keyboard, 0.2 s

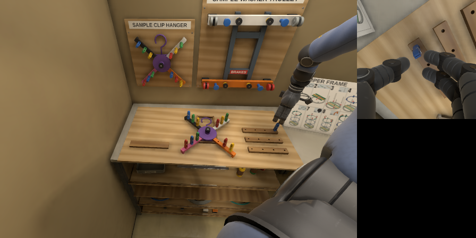R 546 607 672, 0 100 -1, -64 -1 -77, 20, tips 0 -22 177, 15 21 178, -15 21 178. Base. Head -32 41. Camera 1545, 0 67 74, 100 1 0

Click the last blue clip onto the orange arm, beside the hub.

> f17 e1
